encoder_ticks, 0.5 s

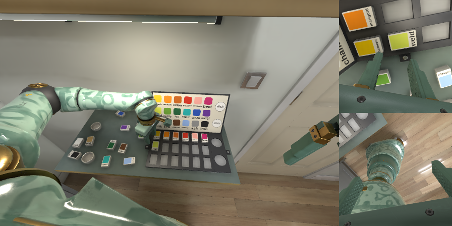R joints 107 50 -72 132 -111 131 -140, 294 -186 346, 0 0 -100, 0 -100 0, 110. L joints 68 56 -86 118 -140 98 119, 377 245 66, 0 0 -100, -100 7 0, 41. Torso joints 428. Base. Head 24 46. Camera 112 33 566, 63 28 -72, 41 -91 0
3271,2611,1227,3553,785,3540,453,110,2824,2687,1070,3388,452,3163,3399,41,428,0,0,2048,2321,2571

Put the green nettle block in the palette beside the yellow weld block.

3270,2612,1227,3553,784,3540,453,110,2911,2750,972,3302,560,3055,2698,41,428,0,0,2048,2320,2571
